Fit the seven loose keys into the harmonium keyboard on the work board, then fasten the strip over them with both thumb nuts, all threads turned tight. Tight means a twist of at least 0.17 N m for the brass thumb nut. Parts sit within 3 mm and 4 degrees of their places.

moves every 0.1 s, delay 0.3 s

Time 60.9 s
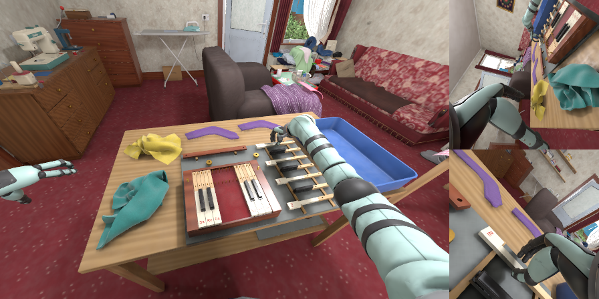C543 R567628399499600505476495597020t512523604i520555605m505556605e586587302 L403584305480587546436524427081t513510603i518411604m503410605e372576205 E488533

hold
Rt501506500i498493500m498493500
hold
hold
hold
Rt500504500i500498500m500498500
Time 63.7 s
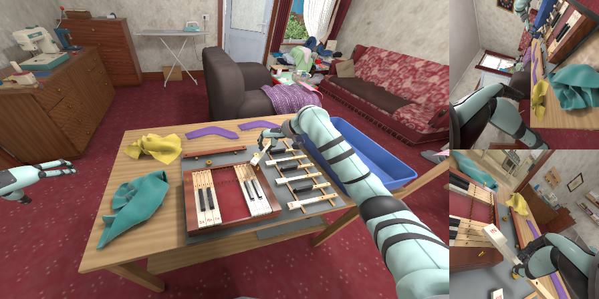C543 R543607362496600502414495550008t513529606i519550606m504549606e600590293 L403584305480587546436524427081t513510603i518411604m503410605e372576205 E488533

R470500454498470501500
R472502457498473501500
R476505462498476501500
R483509473498483501500
R491510485499490500500
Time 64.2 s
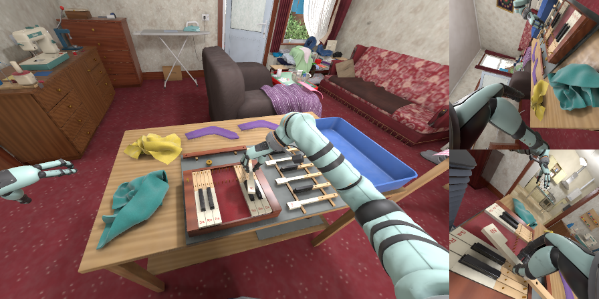C543 R527607337496600498400496497008t513529606i519550606m504549606e598592293 L403584305480587546436524427081t513510603i518411604m503410605e372576205 E488533

R497507493
R499503497
R500501499
hold
hold
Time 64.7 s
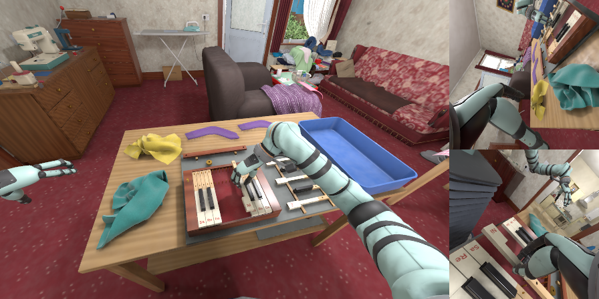C543 R521612327497600496403496475008t513529606i519550606m504549606e595595293 L403584305480587546436524427081t513510603i518411604m503410605e372576205 E488533

hold
R500500499
R500502499501499498500
R500503499502499497500
R500502499502500498500
R500504498501500499500
